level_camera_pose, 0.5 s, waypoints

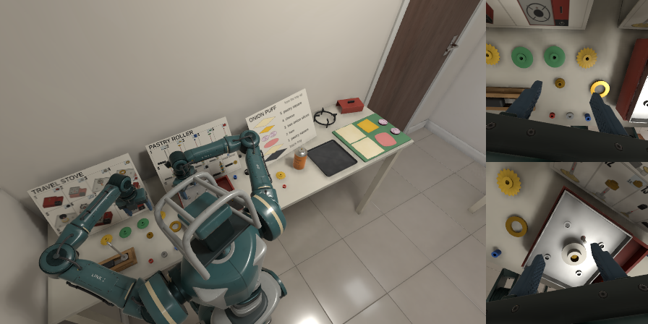R -291 949 648, 0 100 1, 34 -1 94, 72. L -491 948 548, 0 100 1, 96 0 28, 75. Base. Camera 1101, -4 76 65, 100 5 0
R427737412500600501534499594072 L377737387500600501596500528075 B500500500

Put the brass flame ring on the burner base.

R408747388500600501530500596072 L352735376499600500600501502075
